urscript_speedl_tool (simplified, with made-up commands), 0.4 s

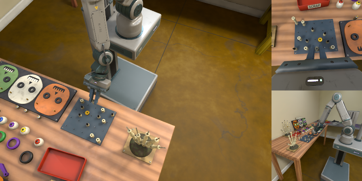R -173 804 378, -25 80 -55, -93 -3 38, 15. Base. Camera 871, 3 88 48, 100 -3 0

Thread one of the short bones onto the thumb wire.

speedl(in_tool([0.065, -0.217, -0.026, -0.27, 0.00, -0.21]), a=5)
rq_move(255)
set_base([0.000, 0.000, 0.000])
